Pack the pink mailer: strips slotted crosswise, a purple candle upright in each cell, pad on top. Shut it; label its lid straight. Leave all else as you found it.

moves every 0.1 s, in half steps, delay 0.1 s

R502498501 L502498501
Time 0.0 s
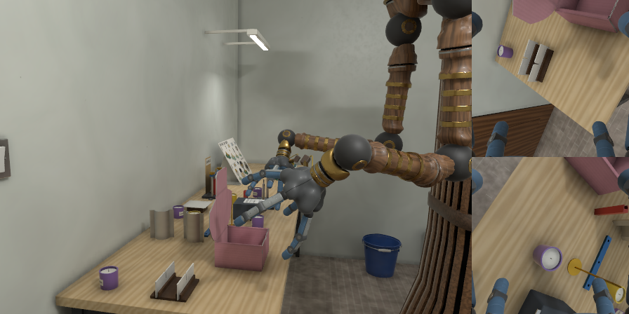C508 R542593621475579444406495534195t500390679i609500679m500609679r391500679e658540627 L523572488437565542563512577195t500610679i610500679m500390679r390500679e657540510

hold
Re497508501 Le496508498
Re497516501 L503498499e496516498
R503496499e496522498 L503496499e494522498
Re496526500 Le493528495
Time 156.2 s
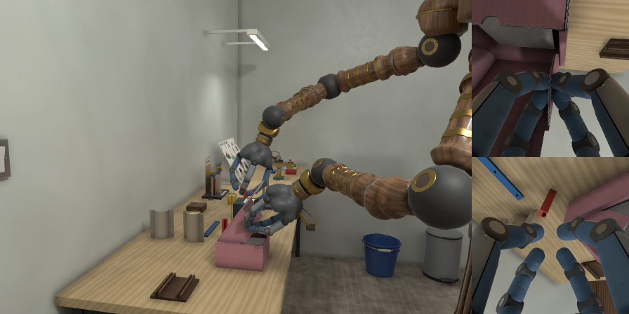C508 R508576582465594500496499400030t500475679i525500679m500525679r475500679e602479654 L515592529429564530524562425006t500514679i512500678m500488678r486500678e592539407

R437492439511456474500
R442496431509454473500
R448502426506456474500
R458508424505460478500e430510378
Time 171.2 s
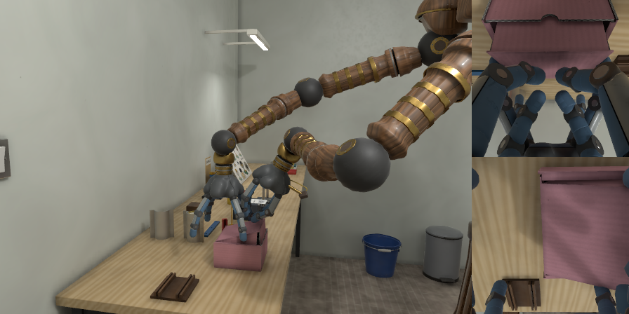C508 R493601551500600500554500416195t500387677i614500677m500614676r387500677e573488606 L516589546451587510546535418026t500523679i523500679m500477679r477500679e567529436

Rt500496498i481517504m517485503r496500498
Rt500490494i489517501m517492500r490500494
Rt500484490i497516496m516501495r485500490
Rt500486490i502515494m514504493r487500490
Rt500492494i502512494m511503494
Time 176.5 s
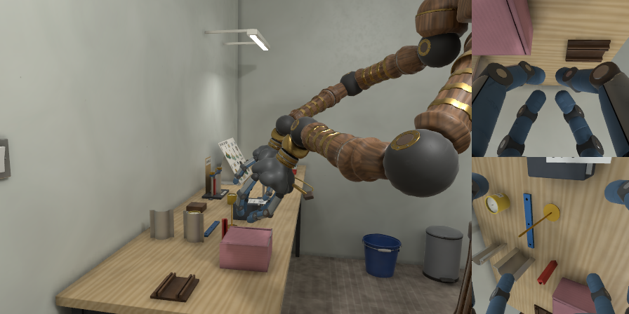C508 R526586636451587510546535418170t500400679i590500679m500590679r410500679e642480676 L511575507446583515541542419026t500523679i523500679m500477679r477500679e579521396

R569534568507500531500t500510500i488500500m500488500r512500500 L483464432501500503500
R567534567507500531500t500509500i488500500m500488500r512500500 L489476454
R566532564506500528500t500509500i488500500m500488500r512500500e643582475 L495488476
R562530560506500526500t500510500i488500500m500488500r512500500e632578464 L498496490500500500500
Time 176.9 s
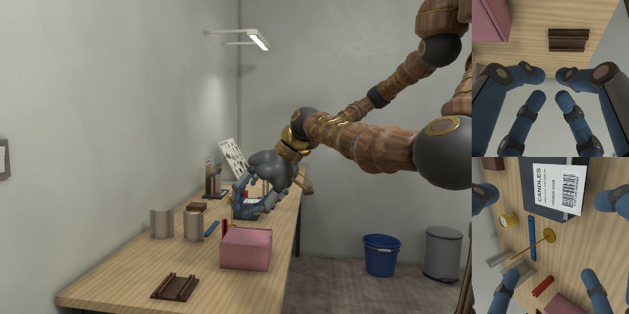C508 R538592649435575513538547420147t500411679i577500679m500577679r423500679e666491677 L508569496445582516541543419026t500523679i523500679m500478679r477500679e583517388

R548522546506502522500t500510500i488500500m500488500r512500500
R533516531503502514500t500511500i488500500m500488500r512500500
R515506515501500507500t500510500i488500500m500488500r512500500
R506502502501500503500t500510500i488500500m500488500r512500500
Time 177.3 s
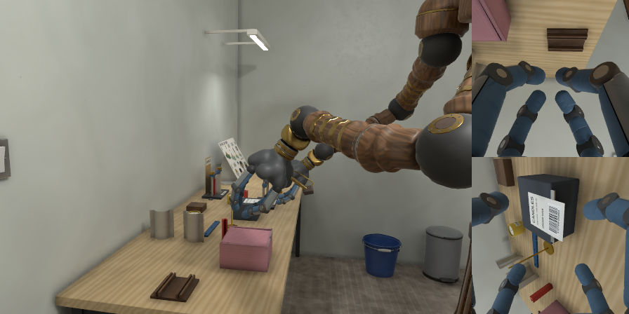C508 R546596659425565515531554421116t500426679i562500679m500562679r439500679e690504670 L508569496445582516541543419026t500523679i523500679m500478679r477500679e583516387

Rt500511500i488500500m500488500r512500500
Rt500512500i488500500m500488500r512500500
Rt500512500i488500500m500488500r512500500
Rt500513500i488500500m500488500r512500500
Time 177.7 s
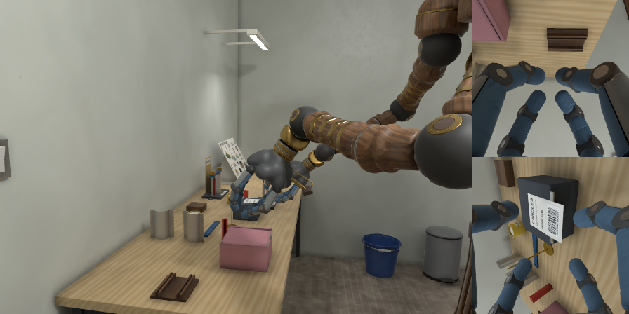C508 R546596659425564515530554421088t500440679i547500679m500547679r453500679e691505669 L508569496445582516541543419026t500523679i523500679m500478679r477500679e583516387

Rt500513500i488500500m500488500r512500500
Rt500513500i488500500m500488500r512500500
Rt500513500i487500500m500488500r512500500
Rt500513500i494500500m500494500r506500500
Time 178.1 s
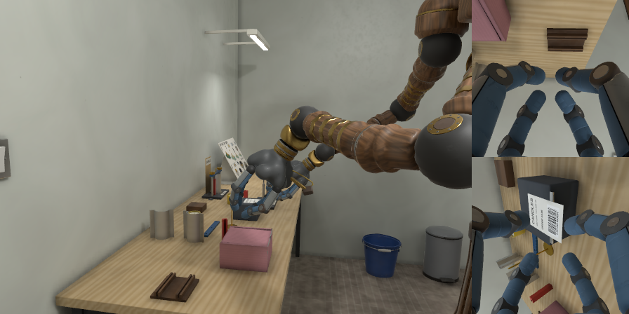C508 R546596659425565515530554421057t500457679i533500679m500533679r467500679e691505669 L508569496445582516541543419026t500523679i523500679m500478679r477500679e583517387

Rt500513500i494500500m500494500r506500500
Rt500510499i498500499m500499499r501500499
Rt500503498i492500497m500492497r508500497
Rt500502500i498500500m500498500r502500500
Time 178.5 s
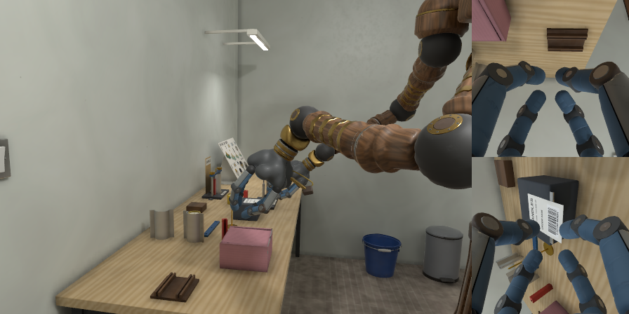C508 R546596659425565515530554421039t500470678i527500678m500528678r472500678e691505669 L508569496445582516541543419026t500523679i523500679m500478679r477500679e583517387

Rt500501500i499500500m500499500r501500500
Rt500504499i497500499m500498499r502500499
Rt500501500i501500500m500501500r499500500
Ri500499500m500500501r500500501
Rt500502500i496500499m500496499r504500499
Rt500504498i494500497m500494497r506500497
Rt500500501i502500501m500501500r498500500
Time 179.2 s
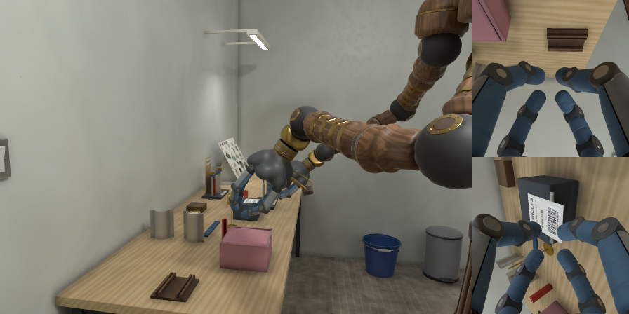C508 R546596659425565515530554421032t500472678i523500677m500524678r476500678e691505669 L508569496445582516541543419026t500523679i523500679m500478679r477500679e583517387

Rt500500501i505500502m500504502r496500502
hold
hold
hold
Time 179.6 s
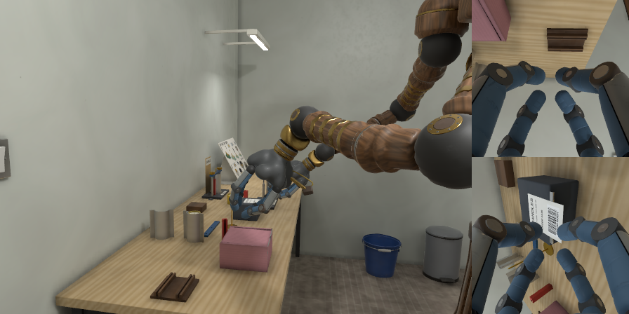C508 R546596659425565515530554421034t500473679i527500679m500526679r473500679e691505669 L508569496445582516541543419026t500523679i523500679m500478679r477500679e583517387

R496514500
R488532502
R482544501
R480546502
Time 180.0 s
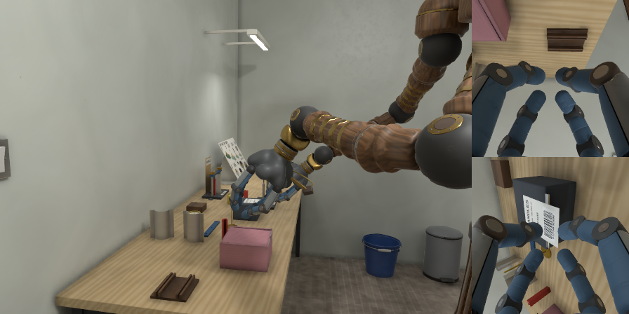C508 R544602659425565515530554421034t500473679i527500679m500527679r473500679e687509668 L508569496445582516541543419026t500523679i523500679m500477679r477500679e583517387

R478532502
R477518503
R477508503
R478502502
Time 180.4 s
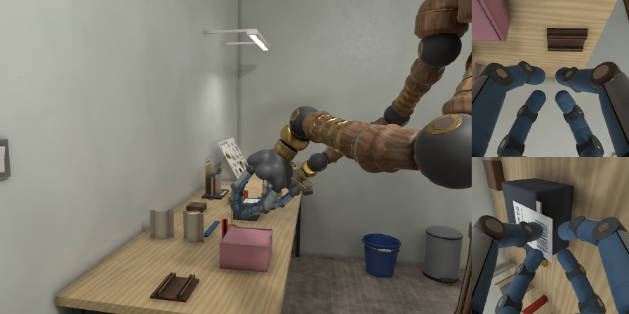C508 R538608660425565515530554421034t500473679i527500679m500527679r473500679e681513666 L508569496445582516541543419026t500523679i523500679m500478679r477500679e583517387

R488500502
hold
hold
hold
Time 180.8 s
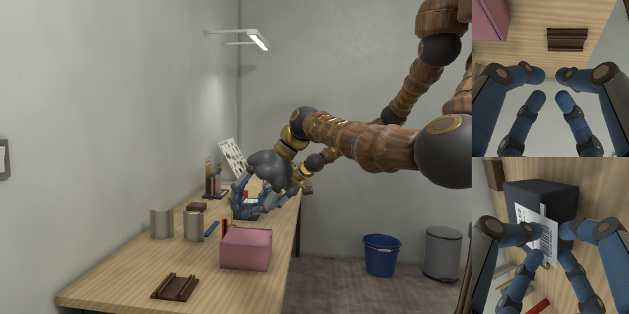C508 R537608660425565515530554421034t500473679i527500679m500527679r473500679e680513666 L508569496445582516541543419026t500523679i523500679m500478679r477500679e583517387

Rt500505500i495500500m500495500r505500500
hold
Rt500505500i495500500m500495500r505500500
Rt500505500i495500500m500495500r506500500
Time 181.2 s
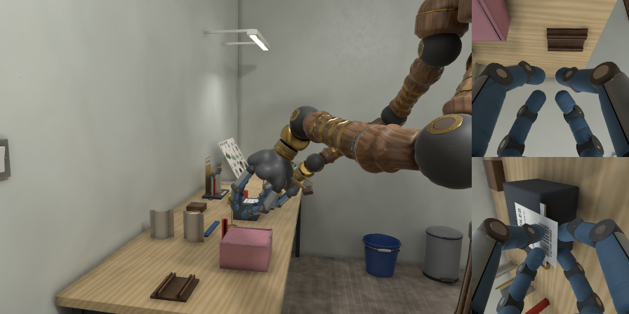C508 R537608660425565515530554421025t500478679i523500679m500522679r477500679e680513666 L508569496445582516541543419026t500523679i523500679m500478679r477500679e583517387

Rt500505500i495500500m500495500r505500500
Rt500505500i495500500m500495500r506500500
Rt500505500i494500500m500494500r500500499
Rt500505500i494500500m500494500
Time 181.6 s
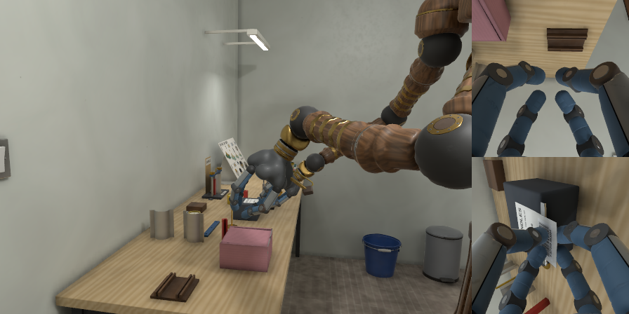C508 R537608660425564515530554421015t500484679i518500680m500518680r481499680e680513666 L508569496445582516541543419026t500523679i523500679m500478679r477500679e583517387

Rt500501500i499500499m500493499
Rt500503498i495500497m500495497r507501498
Rt500506496i491499494m500491494r511500496
Rt500509495i487500493m500489492r515500494
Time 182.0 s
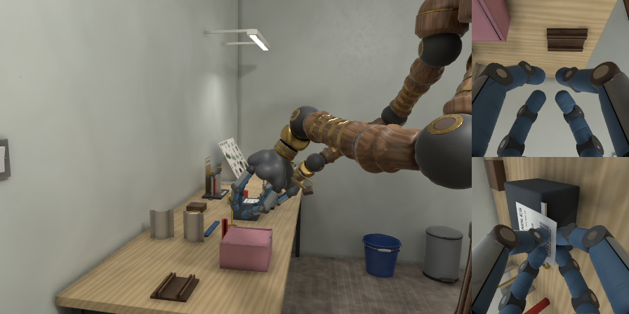C508 R537608660425564515530554422009t500485679i515500678m500514679r483499679e680513666 L508569496445582516541543419026t500523679i523500679m500478679r477500679e583517387

Ri489500494
Rr511502494
Rt500507496
hold
hold
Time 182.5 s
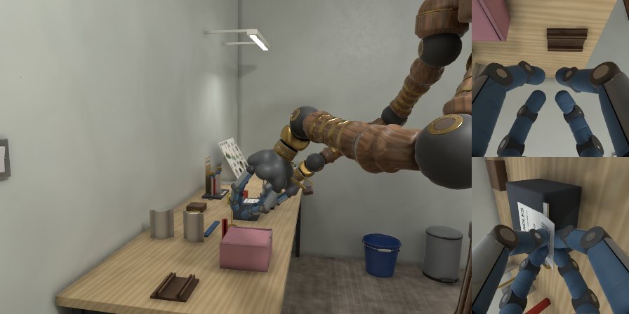C508 R536608660425564516530554422006t500486678i512500677m500512677r486497677e680513666 L508569496445582516541543419026t500523679i523500679m500478679r477500679e583517387

R503490497
R503478497
R503468497
R503460499t500503498i495500497m502494497r505501497
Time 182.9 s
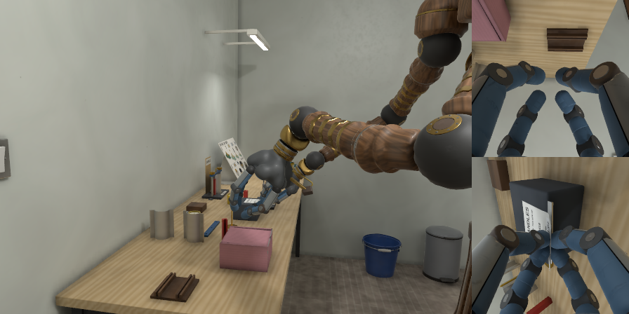C508 R537604660425564515530554421004t500488677i511500676m499511676r488499676e680510668 L507569496445582516541543419026t500523679i523500679m500477679r477500679e583517387

R503450499i497500498m502496498r503501498
R501444498
R501448498e500470515
R499460497e500478511
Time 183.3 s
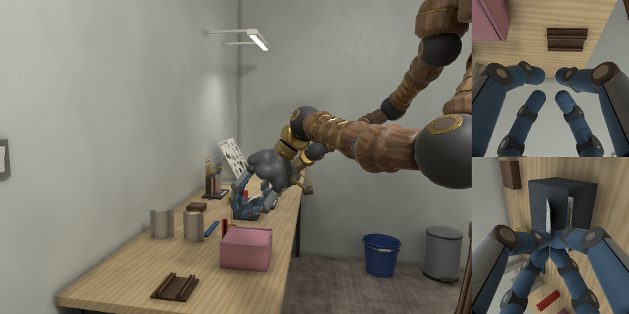C508 R537594661425564515530554421004t500487677i511500676m499511677r488499676e681504671 L508569496445582516541543419026t500523679i523500679m500478679r477500679e583517387

R501480498e495488507
Rt500503499
R503498499
hold
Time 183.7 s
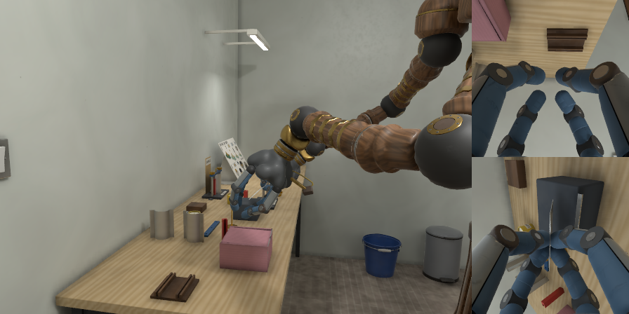C508 R537591660425565515530554421004t500487678i511500676m499511677r488499676e681501673 L508569496445582516541543419026t500523679i523500679m500478679r477500679e583517387

R502496494 L501498498500502500500
R502494479 L497502503494508500500
R502490460501500503500 L492506508486516496500
R500486433 L488510514479528493500
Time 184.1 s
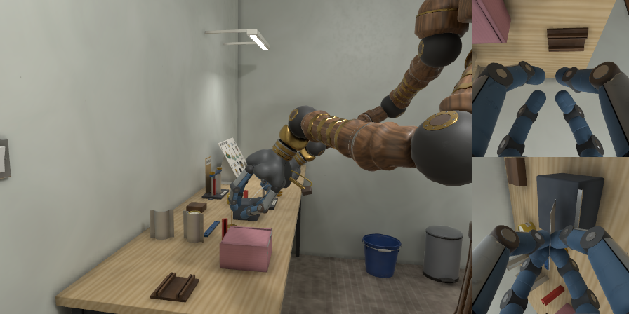C508 R537590656425564515530554422004t500488678i511500676m499511677r488499676e682503672 L507570497447584515536538415026t500523679i523500679m500478679r477500679e579514388

R497484414501500503500 L483514521475538492500
R495484403 L479516524472542488500
R495486398500500504500 L479516524472544488500
R490488398e482556466 L479514524475546487500e431432545
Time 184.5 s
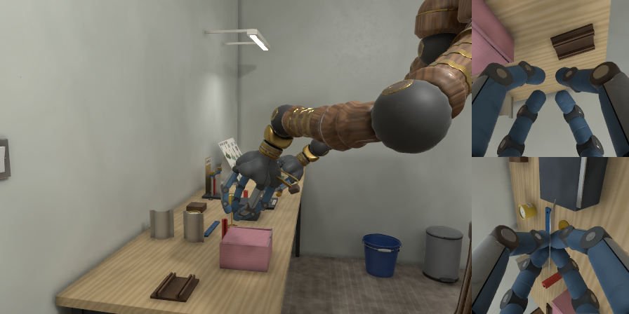C508 R536587639424563516529555422004t500488678i511500676m499511677r488499676e681509669 L503573501457589513514520403026t500523679i523500679m500477679r477500679e568504393

R488492398500498504500e474556463 L481514525475546487500
R486496399e466556462 L478514526477548488500
R486498399501500503500 L478516526479548487500
R483500400500500504500 L479516524480548485500
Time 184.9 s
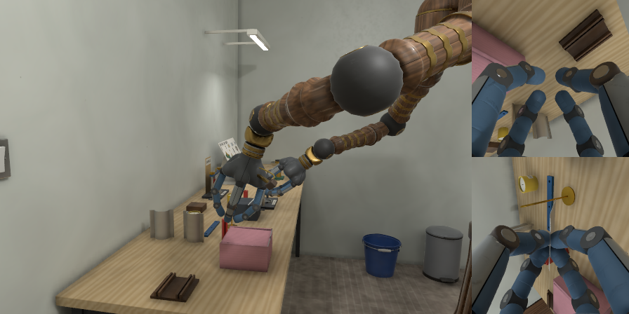C508 R533586614422561515528556422004t500488678i511500676m499511677r488499676e675524659 L498578508471595508475501403026t500523679i523500679m500478679r477500679e552488406

R483500400 L481516525483548484500
R483502400501498503500e455554447 L480516526485550485500
R481502399502500505500 L478514526486550486500
R481504399 L479514524487550484500
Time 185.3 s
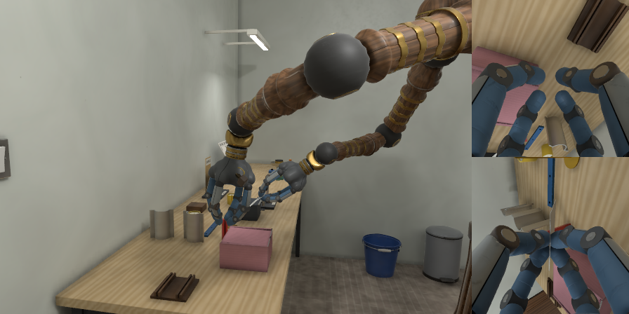C508 R529586593420559515527557422004t500488678i511500676m499511677r488499676e666536647 L493582513485599504441495420026t500523679i523500679m500478679r477500679e545483419

R481504399501500503500 L482516527489548485500
R481504401501498503500e456546434 L493518547492540488500
R482504402500498504500m503496498 L508518570495530491500e484506591
R485502401 L522516587497516497500e489510593
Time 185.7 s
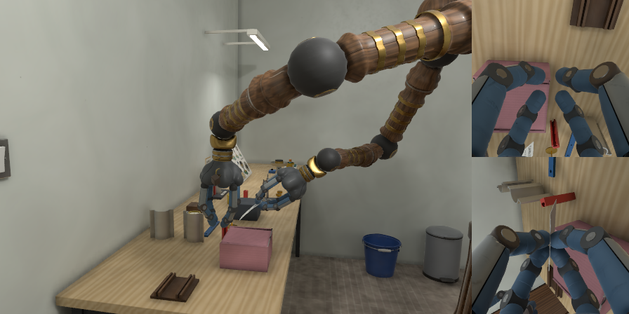C508 R524588571419557515527558423004t500488678i511500676m499511677r488499676e657546632 L491586524497600501419498442026t500523679i523500679m500478679r477500679e540483435

R484500402500500504500 L531514593e495516589
R485500405m500496498 L533514592e500516584
R488500415501500503500t500503498i495500498m500495497r505501498 L530512584e502514579
R492498436501500503500t500499501i503500502m500503502r496501502 L523508564
